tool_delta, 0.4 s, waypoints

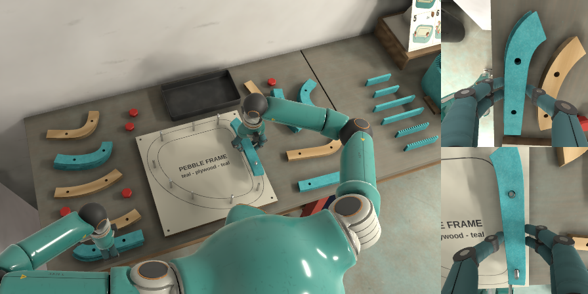R 143 1260 757, 0 100 0, 94 -1 33, 29, tips 0 -23 146, 12 23 146, -12 23 146. L -281 1289 419, 0 100 1, -35 0 94, 31, tips 0 25 145, 12 -23 146, -12 -23 146. Base. Camera 1325, 3 86 51, 100 -4 0

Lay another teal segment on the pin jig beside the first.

R500500526500500500485t500512497i500490497m500490497 L500500500500500500483t500485496i500509498m500509498
